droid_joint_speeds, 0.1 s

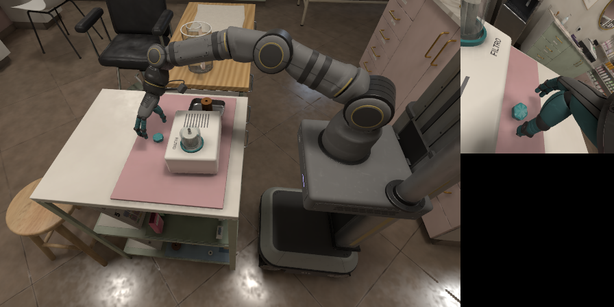R joints 19 65 18 43 21 61 -80, 649 -20 71, 0 0 -100, 53 85 0, 71, tips 12 -3 104, 20 81 105, 5 81 106. Torso joints 498. Base. Camera 346 464 619, 7 -59 -80, -99 -10 -1

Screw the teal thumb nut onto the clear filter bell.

[0.00, 0.14, 0.01, 0.00, 0.00, -0.11, -0.07, 0.22, -0.002, 0.059, 0.000, 0.000, -0.071, 0.000, 0.000, -0.052, 0.000, 0.000, 0.000, 0.000, 0.00]
